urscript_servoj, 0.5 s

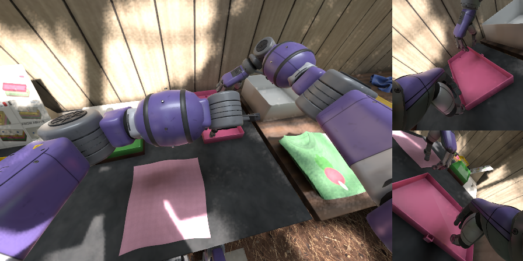R joints 102 34 -63 38 106 -79 -98, 653 -268 98, 23 0 -97, 0 100 0, 22, tips 15 28 124, 21 66 125, 4 65 125, -13 66 122. L joints 99 2 -86 102 34 -100 92, 458 -131 100, 0 0 -100, -100 0 0, 22, tips 15 -28 124, 21 -66 125, 4 -65 125, -12 -66 122. Torso joints 406. Base. Camera 169 -16 480, 61 -13 -78, -21 -98 0
servoj([1.7744, 0.6005, -1.0976, 0.6635, 1.8446, -1.3826, -1.7052]) # right
rq_move(197) # right
set_thumb([0.015, 0.028, 0.124]) # right
set_index([0.021, 0.066, 0.125]) # right
set_middle([0.004, 0.065, 0.125]) # right
set_ring([-0.013, 0.066, 0.122]) # right
servoj([1.7280, 0.0298, -1.4982, 1.7756, 0.5989, -1.7540, 1.6068]) # left
rq_move(196) # left
set_thumb([0.015, -0.028, 0.124]) # left
set_index([0.021, -0.066, 0.125]) # left
set_middle([0.004, -0.065, 0.125]) # left
set_ring([-0.012, -0.066, 0.122]) # left
set_torso([0.406])
set_base([0.000, 0.000, 0.0000])

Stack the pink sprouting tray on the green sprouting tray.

servoj([1.7733, 0.6036, -1.0981, 0.6730, 1.8437, -1.3803, -1.6993]) # right
servoj([1.7278, 0.0322, -1.4978, 1.7798, 0.5986, -1.7546, 1.6080]) # left
set_thumb([0.015, -0.028, 0.125]) # left
set_index([0.021, -0.065, 0.125]) # left
set_base([0.006, -0.019, 0.0001])
